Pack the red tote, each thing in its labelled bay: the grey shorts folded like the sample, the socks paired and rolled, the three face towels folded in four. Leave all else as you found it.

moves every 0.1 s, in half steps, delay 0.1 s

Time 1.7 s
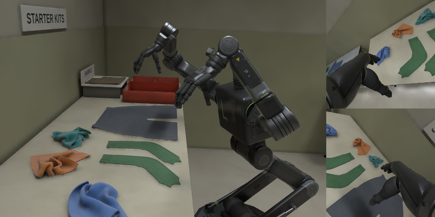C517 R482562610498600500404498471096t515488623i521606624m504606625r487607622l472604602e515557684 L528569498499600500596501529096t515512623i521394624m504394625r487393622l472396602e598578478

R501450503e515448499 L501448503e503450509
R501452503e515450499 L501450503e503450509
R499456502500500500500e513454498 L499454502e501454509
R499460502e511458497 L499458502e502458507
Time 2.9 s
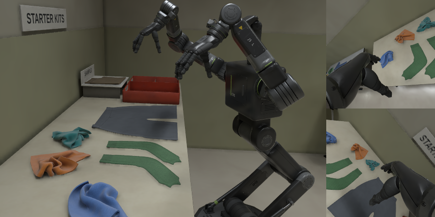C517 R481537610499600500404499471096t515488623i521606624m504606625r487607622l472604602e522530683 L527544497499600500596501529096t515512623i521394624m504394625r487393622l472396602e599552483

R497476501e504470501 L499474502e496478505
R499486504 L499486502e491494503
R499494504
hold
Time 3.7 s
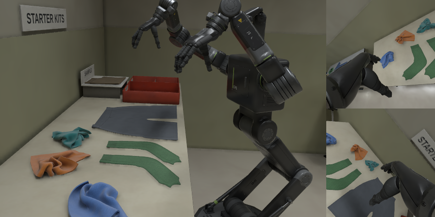C517 R480532610500600500404500471096t515488623i521606624m504606625r487607622l472604602e523523683 L526539497500600500596500529096t515512623i521394624m504394625r487393622l472396602e598548484

B499494496
B497483488
L499494508498500499500 B495469479
B492458471
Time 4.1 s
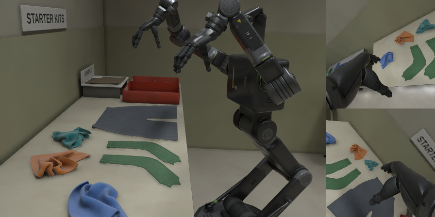C517 R480532613500600501404500472096t515488623i521606624m504606625r487607622l472604602e524523687 L524540499500600501596500528096t515512623i521394624m504394625r487393622l472396602e596548487

B490448464
R503498509498500499500 B488441459
B488437456
B487434454
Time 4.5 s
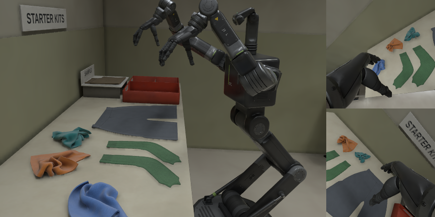C517 R478532643500600500402500480096t515488623i521606624m504606625r487607622l472604602e530524717 L513539526500600500598500520096t515512623i521394624m504394625r487393622l472396602e581548510

B487436455
B487438456
B489445461
B491452466
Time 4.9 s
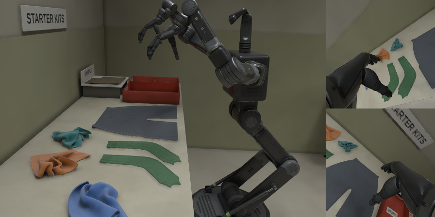C517 R482532692500600500400500494096t515488623i521606624m504606625r487607622l472604602e541523753 L500539572500600500600500506096t515512623i521394624m504394625r487393622l472396602e567548541

R501498496 L503500497 B493463475
L501502490 B496475483
B498488492
hold
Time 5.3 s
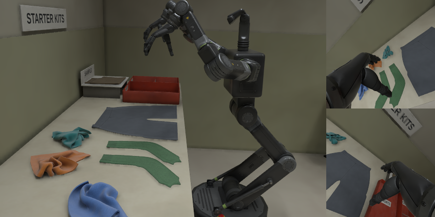C517 R487532720500600499400500502096t515488623i521606624m504606625r487607622l472604602e550523774 L495539598500600499600500498096t515512623i521394624m504394625r487393622l472396602e559548562

hold
hold
hold
hold
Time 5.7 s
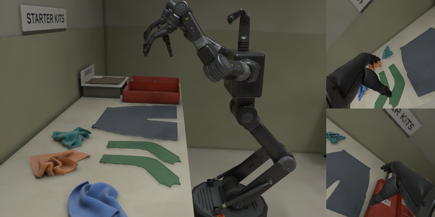C517 R487532718500600500400500502096t515488623i521606624m504606625r487607622l472604602e551523775 L495539597500600500600500498096t515512623i521394624m504394625r487393622l472396602e559548563

hold
hold
hold
hold
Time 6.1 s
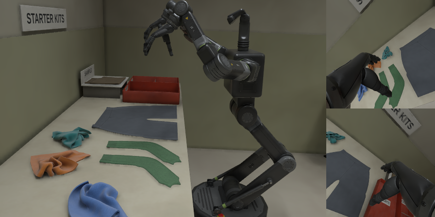C517 R487532720500600500400500502096t515488623i521606624m504606625r487607622l472604602e551523776 L495539599500600500600500498096t515512623i521394624m504394625r487393622l472396602e559548563

hold
hold
R500502513500502500500t500504501i500496501m500496500r500496500l500497502
R500506521500506500500t500510501i500490501m500490500r500490500l500493504
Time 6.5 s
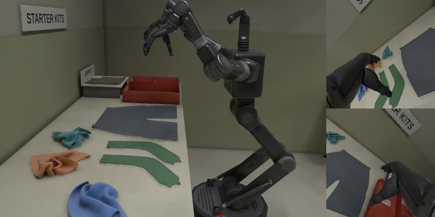C517 R487532719500600500400500502096t515488623i521606624m504606625r487607622l472604602e551523775 L495539598500600500600500498096t515512623i521394624m504394625r487393622l472396602e559548563

R495512534500508500500t500511501i500488501m500488500r500488500l500491504
R494514544500510500500t500513500i500488500m500488500r500488500l501491504
R492520556500514500500t500512500i500489500m500488500r500488500l501492503
R489522566500518500500t500512500i500489500m500488500r500488500l500491502
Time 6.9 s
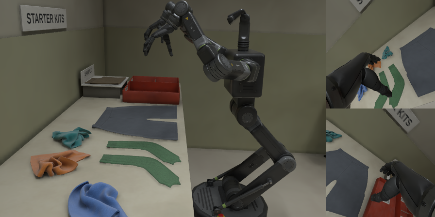C517 R486534723500600500400500506081t515499624i521594626m504595625r488595622l472596607e552525778 L495539598500600500600500498096t515512623i521394624m504394625r487393622l472396602e559548563

R486528575500520500500t500502500i500500499m500499500r500494500
R485532584500522500500t500510500i500496500m500498500r500495500l500494500
R484534589500524500500t500501500i500498500m500497500r500498500l500498500
R483532591499524502500t500504500i500494500m500495500r500497500l500497500
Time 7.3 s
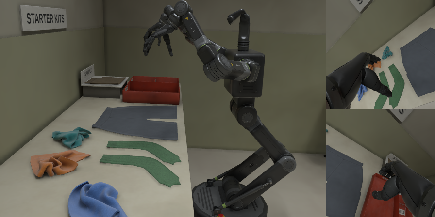C517 R483539738500600500402500519060t515511625i521585625m504586625r488583622l472585609e554529785 L495539598500600500600500498096t515512623i521394624m504394625r487393622l472396602e559548563

R483534591499524502500t500499500i500499500m500499500
R483534591500524500500t501514498i500493499m500497499
R484534589500524500500t500501500i500499500m500498500
R484534589500524500500t500507499i500495500m500496500
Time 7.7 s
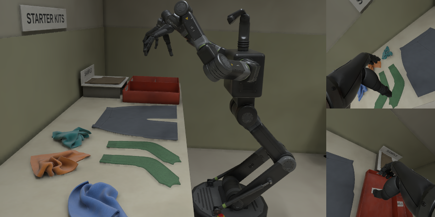C517 R479546755500600500406500534049t515516624i521579625m504582625r488580622l472582609e558534791 L495539598500600500600500498096t515512623i521394624m504394625r487393622l472396602e559548563

R485536592500524500500t499494501i500502501m500499501
R483532591502524501500i500502500
R484534589502524501500m500501500
R484534589502524501500t500498500
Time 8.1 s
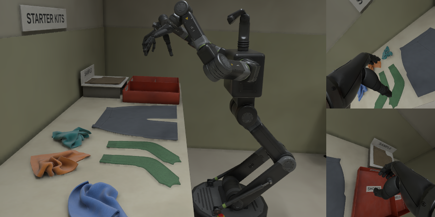C517 R476552770500600499412501547045t515518624i521577626m504579626r488580622l472582609e560538795 L495539598500600500600500498096t515512623i521394624m504394625r487393622l472396602e559548563

R484534589499524502500
R484532587499524502500
R484532587500524500500
R483532585500524500500
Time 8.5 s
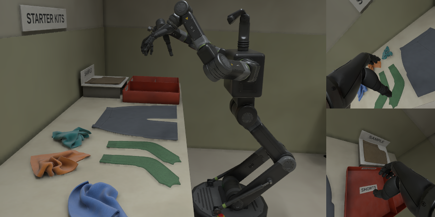C517 R472560789500600500421500562050t515515625i521579625m504580625r488580622l472582609e561541798 L495539598500600500600500498096t515512623i521394624m504394625r487393622l472396602e559548563

R485530579502522501500
R487526572502520501500
R491520560502516501500
R492518550500514500500
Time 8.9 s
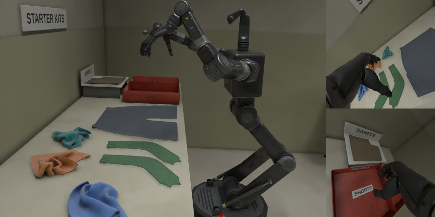C517 R468566804500600500431500573050t515514625i521579625m504580625r488580622l472582609e560543797 L495539598500600500600500498096t515512623i521394624m504394625r487393622l472396602e559548563

R495514536500510500500
R496510526501508503500
R498504514
hold
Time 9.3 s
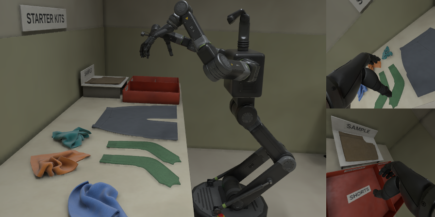C517 R467569812500600499437501578050t515514625i521579625m504580625r488580622l472582609e558544796 L495539598500600500600500498096t515512623i521394624m504394625r487393622l472396602e559548563

R502496501500500500500
hold
hold
hold
hold
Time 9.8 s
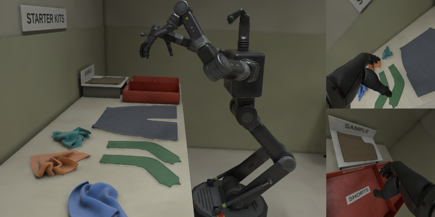C517 R466570813500600500438500578050t515514625i521579625m504580625r488580622l472582609e558544796 L495539598500600500600500498096t515512623i521394624m504394625r487393622l472396602e559548563

hold
R504496499
R504494499
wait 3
B500500499
B502501493
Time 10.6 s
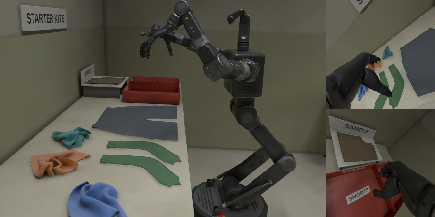C517 R467569813500600500438500578050t515514625i521579625m504580625r488580622l472582609e558544796 L495539598500600500600500498096t515512623i521394624m504394625r487393622l472396602e559548563

B506503481
B511505467
B516506453
B520507441
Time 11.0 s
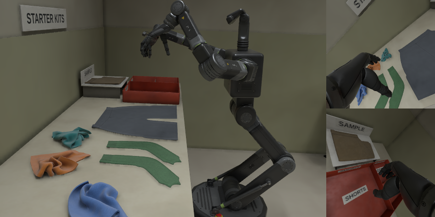C517 R471569820500600500441500581050t515514625i521579625m504580625r488580622l472582609e562544797 L490539603500600500600500493096t515512623i521394624m504394625r487393622l472396602e551548565

B523509432
B525510426
B526510422
B527510420
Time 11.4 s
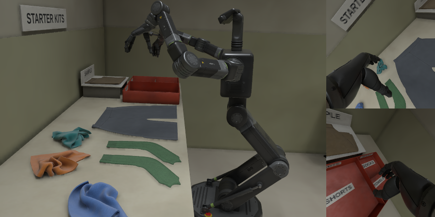C517 R487569838500600500455500589050t515514625i521579625m504580625r488580622l472582609e575544803 L471539622500600500597500478096t515512623i521394624m504394625r487393622l472396602e522548576

B526510421
B525509426
B523508432
B520507442
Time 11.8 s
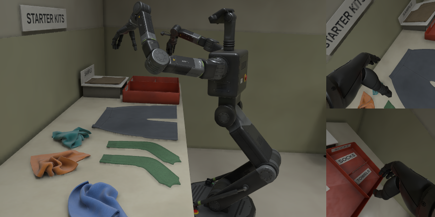C517 R517569862500600500478500598050t515514625i521579625m504580625r488580622l472582609e592544806 L448539657500600500589500454096t515512623i521394624m504394625r487393622l472396602e490548597

B515506453
B511505466
B506503481
hold
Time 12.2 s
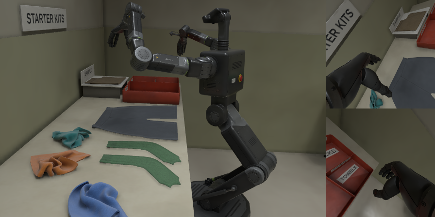C517 R537569873500600500492500600050t515514625i521579625m504580625r488580622l472582609e604544806 L440539679500600500582500442096t515512623i521394624m504394625r487393622l472396602e473548613

hold
hold
hold
hold
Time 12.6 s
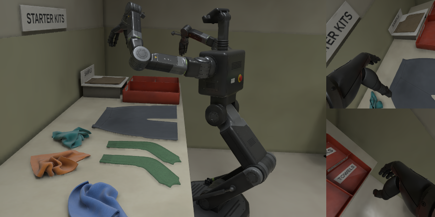C517 R539569873500600500493500600050t515514625i521579625m504580625r488580622l472582609e604544806 L439539680500600500581500441096t515512623i521394624m504394625r487393622l472396602e472548615

hold
hold
hold
hold
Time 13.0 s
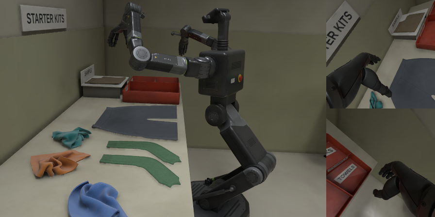C517 R539569873500600500493500600050t515514625i521579625m504580625r488580622l472582609e604544806 L439539680500600500581500441096t515512623i521394624m504394625r487393622l472396602e472548615

R499498497
R494502494499500504500
R487508489495500509500
R480512485491502514500
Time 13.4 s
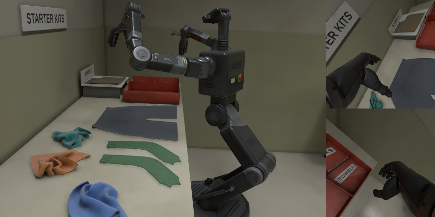C517 R538569873500600500493500600050t515514625i521579625m504580625r488580622l472582609e604544806 L439539680500600500581500441096t515512623i521394624m504394625r487393622l472396602e472548615

R470518482487502519500
R462522475484502524500
R455524471479504527500
R449526464475506532500e489532503
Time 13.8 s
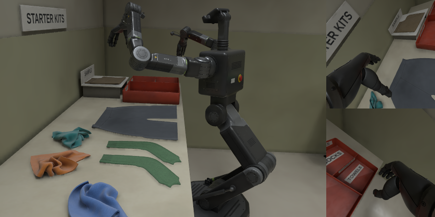C517 R532573869488599492494507600050t515514625i521579625m504580625r488580622l472582609e604546807 L439539680500600500581500441096t515512623i521394624m504394625r487393622l472396602e472548615

R444526459469508536500
R441528456466510541500
R438524450459512543500
R439518449454516546500e495542503
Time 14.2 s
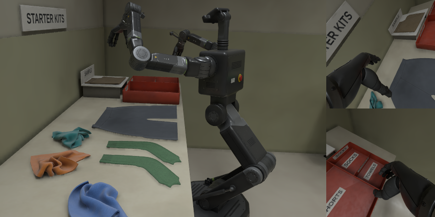C517 R521578861466590475495525597050t515514625i521579625m504580625r488580622l472582609e602552807 L439539680500600500581500441096t515512623i521394624m504394625r487393622l472396602e472548615

R440512447448518550500e497550503
R441504447441522552500e499556502
R443492448432524554500e501556498
R447480449420526558500e501560498
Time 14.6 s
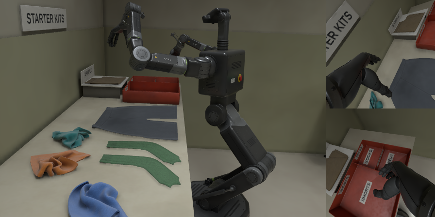C517 R508580851437563455493554584050t515514625i521579625m504580625r488580622l472582609e602561807 L439539680500600500581500441096t515512623i521394624m504394625r487393622l472396602e472548615

R452462455413526562500
R462444462408526563500
R474426470404522561500
R485414480405518559500
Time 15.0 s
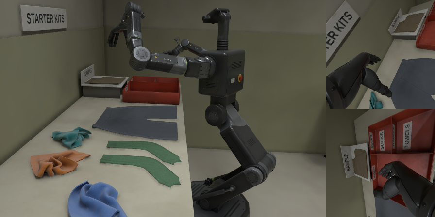C517 R497572842414505449477586546050t515514625i521579625m504580625r488580622l472582609e603572807 L439539680500600500581500441096t515512623i521394624m504394625r487393622l472396602e472548615

R496408492406514556500e511538493
R506408502405512553500e512532495
R517410514402508550500e515528494
R524416523400504549500e513530494
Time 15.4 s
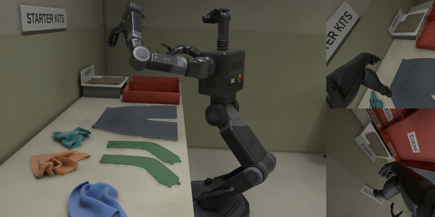C517 R495556841417454469451587501050t515514625i521579625m504580625r488580622l472582609e606580805 L439539680500600500581500441096t515512623i521394624m504394625r487393622l472396602e472548615

R531424533397500546500e513528494
R537438541395496544500e513528492
R540452547392492542500e513526492
R539470548393490539500e513524492
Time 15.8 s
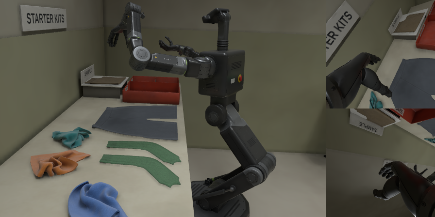C517 R501539849438424521427545448050t515514625i521579625m504580625r488580622l472582609e608585804 L439539680500600500581500441096t515512623i521394624m504394625r487393622l472396602e472548615

R533486548392486534500e513522494
R522500541395482531500e510518495
R509514530396478527500e508514496
R494526517400474522500e506510496
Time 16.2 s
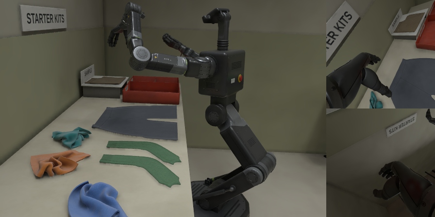C517 R508536860450443565429484431050t515514625i521579625m504580625r488580622l472582609e611589803 L439539680500600500581500441096t515512623i521394624m504394625r487393622l472396602e472548615

R479536500405472515500e503506497
R463546477407470508500e500502500
R448552454413468497500
R435556428418464488500
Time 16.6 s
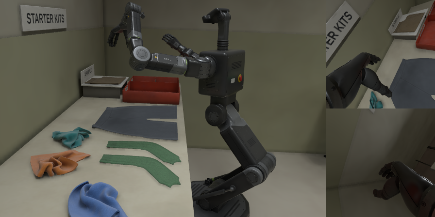C517 R505543863442480579443440444050t515514625i521579625m504580625r488580622l472582609e612590803 L439539680500600500581500441096t515512623i521394624m504394625r487393622l472396602e472548615

R425560402425462480500e484486503
R423564374435460468500e480482504
R425568343444454459500e475476506
R438568322453450449500
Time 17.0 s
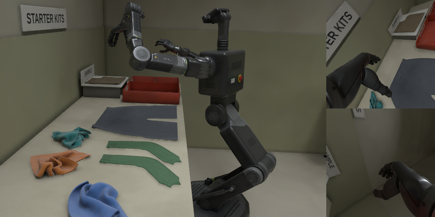C517 R492556848426526562446422469050t515514625i521579625m504580625r488580622l472582609e609588803 L439539680500600500581500441096t515512623i521394624m504394625r487393622l472396602e472548615

R456568311465448445500
R480564310477448442500
R504560314487446443500e469464505
R525556325495446444500e471460505
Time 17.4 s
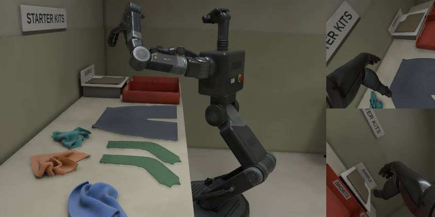C517 R481573809429567522429437468050t515514625i521579625m504580625r488580622l472582609e604583805 L439539680500600500581500441096t515512623i521394624m504394625r487393622l472396602e472548615

R543550343500448448500e473460504
R554546360503450451500e474468502
R563540377505452453500e474466502
R569534396508454456500e477470501
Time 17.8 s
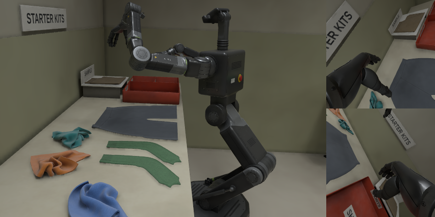C517 R488584777454589501426462444050t515514625i521579625m504580625r488580622l472582609e599576805 L439539680500600500581500441096t515512623i521394624m504394625r487393622l472396602e472548615

R572528414509458461500e479472500
R572522427507460465500e482476498
R569520443506466468500e485476499
R563514455507470473500e487478500
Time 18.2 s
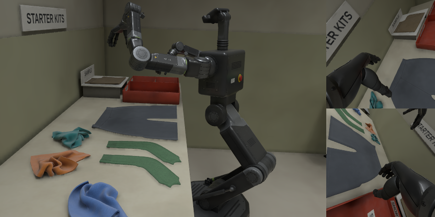C517 R503591759479598497438484423050t515514625i521579625m504580625r488580622l472582609e595571805 L439539680500600500581500441096t515512623i521394624m504394625r487393622l472396602e472548615

R553510467507476477500e486484498
R544506474506478483500e490486499
R535504482504484487500
R527504488501488490500
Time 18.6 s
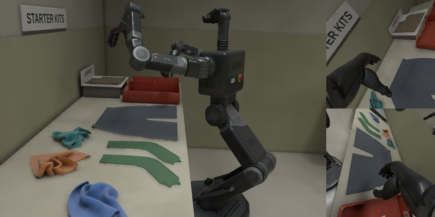C517 R513594752494600499450496414050t515514625i521579625m504580625r488580622l472582609e593567805 L439539680500600500581500441096t515512623i521394624m504394625r487393622l472396602e472548615

R515500494502494494500
R507498498
hold
hold
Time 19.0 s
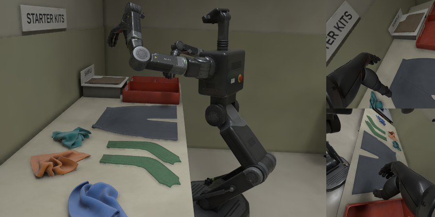C517 R517594750500600500456500410050t515514625i521579625m504580625r488580622l472582609e592566805 L439539680500600500581500441096t515512623i521394624m504394625r487393622l472396602e472548615

hold
hold
R504500501
hold
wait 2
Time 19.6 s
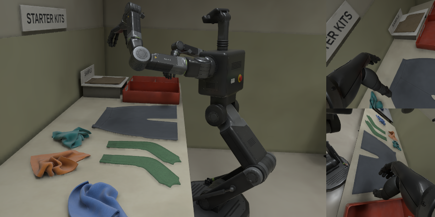C517 R517595751500600500456500410050t515514625i521579625m504580625r488580622l472582609e593567805 L439539680500600500581500441096t515512623i521394624m504394625r487393622l472396602e472548615

R502500501t500501500r500498500l500498500 L500504506500502500500t500497501i500503501m500504500r500504500l500503502
R502504501t501507499i500497500m500498500 L495510515500504500500t500491501i500509501m500509500r500510500l500507504e503496499
R502510501t500502500i500498500 L490518524500508500500t500488501i500511501m500512500r500512500l500509504e501498498
R503514499t500506499i500496500m500498499 L486522531500510500500t500488500i500512500m500512500r500512500l501509504e499502502
R503516499t500498500i500500501m500499500 L481532538500512500500t500489500i500511500m500512500r500512500l501508503
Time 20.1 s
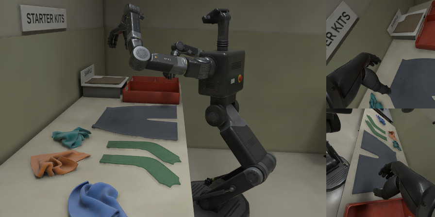C517 R517596751500600500456500410045t515518624i521577625m504578625r488578622l472580609e593567805 L438541682500600500579500439085t515503625i521404626m504402625r488403622l472402606e472548615

R504522499i500501500 L479542546500514500500t500488500i500511500m500512500r500512500l500509502
R504526499i500501500 L474550553500518500500t500487500i500511500m500512500r500512500l500508501
R503528499 L473556558502520501500t500495500i500501500m500501500r500504500l500505500
R503530499 L470562560502522501500t501485498i500506499m500503499r500504500l500506500
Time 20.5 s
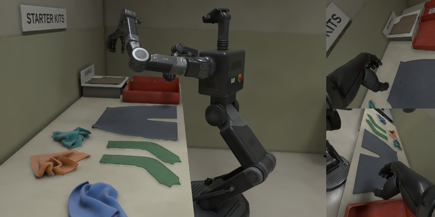C517 R517600750500600500456500410045t515517624i521577625m504577625r488578622l472580609e593569805 L433549691501600500573499432056t515489624i521418626m504418625r488418622l472414609e470550618

R503530499 L471566558501522503500t500499500i500504500m500503500
R503530499 L471568556499522502500t500494500i500505500m500504500
R503532499 L474572555500524500500t501484497i500511499m500508499
R503532499 L474576553500524500500t500502500i500499500m500501500
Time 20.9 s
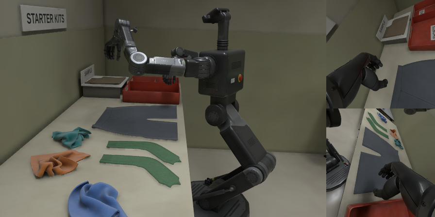C517 R517606750500600500456500410046t515517624i521577625m504577625r488578622l472580609e594572805 L427561702500600500563500422044t515481624i521423625m504422625r488422622l472420609e469556624

R503532499 L475580551502524501500i500497500
R503530499 L478580548502524501500
R503532499e503510499 L480582542502524501500
R503532499e503510499 L481584538501520503500
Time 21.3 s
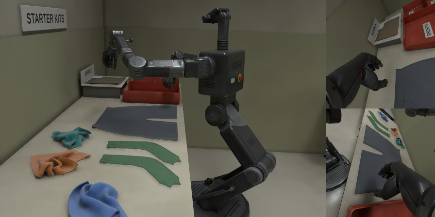C517 R517611750500600500456500410046t515517624i521577625m504577625r488578622l472580609e595575804 L422575710500600500551499414043t515481624i521423625m504423625r488422622l472420609e468563631

R503532499e503510499 L483588534499516502500
R503530499 L484590530500512500500
R503530499 L486590529500510500500
R503532499 L487590527502508501500
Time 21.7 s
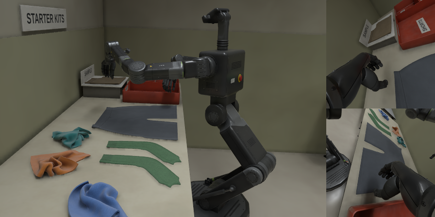C517 R517619750500600500456500410046t515517624i521577625m504577625r488578622l472580609e596577804 L418593718500600499539499408045t515483624i521423625m504423625r488422622l472420609e468570636

R503532499 L488590525501508503500
R503530499 L489590522502506501500
R501528496 L492588518500506500500
R501526496 L493580515500506500500
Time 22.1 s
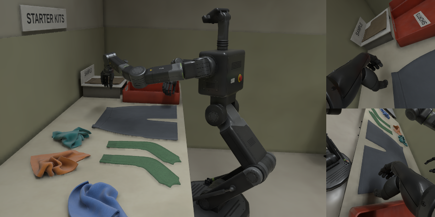C517 R518625750500600500456500410046t515517624i521577625m504577625r488578622l472580609e596580804 L415611723500600500534500406046t515483624i521423625m504423625r488422622l472420609e470577642

R501524498 L494570511499506502500
R503520499 L498558508
R503516499 L499550504501504503500
R503512499500500500500 L499538502
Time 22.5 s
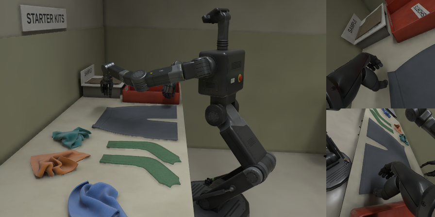C517 R517630749500600500456500410046t515517624i521577625m504577625r488578622l472580609e596583803 L413626726500600500530500405046t515483624i521423625m504423625r488422622l472420609e472583646

R503508499 L499528502500502500500
R503504499 L501514503
hold
L503498499
